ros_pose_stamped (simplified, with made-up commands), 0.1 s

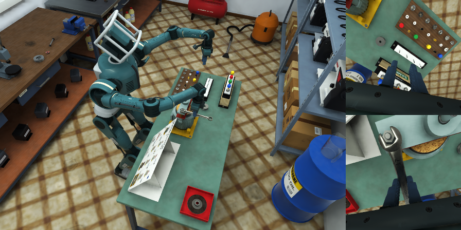R 548 -25 998, 0 0 -100, 4 100 0, 17. L 490 381 1098, -1 0 -100, -39 92 1, 27. Base. Camera 690 -1042 2150, -18 63 -76, 95 32 4
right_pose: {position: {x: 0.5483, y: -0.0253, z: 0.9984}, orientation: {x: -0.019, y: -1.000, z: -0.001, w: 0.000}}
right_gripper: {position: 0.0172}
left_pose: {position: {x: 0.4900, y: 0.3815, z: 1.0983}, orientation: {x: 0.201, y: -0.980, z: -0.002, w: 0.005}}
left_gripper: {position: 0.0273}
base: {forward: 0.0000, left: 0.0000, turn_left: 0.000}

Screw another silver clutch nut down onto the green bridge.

right_pose: {position: {x: 0.5478, y: -0.0398, z: 0.9984}, orientation: {x: -0.093, y: -0.996, z: -0.001, w: 0.000}}
right_gripper: {position: 0.0000}
left_pose: {position: {x: 0.4896, y: 0.3813, z: 1.0986}, orientation: {x: 0.201, y: -0.980, z: -0.002, w: 0.005}}
base: {forward: -0.0001, left: 0.0000, turn_left: 0.000}
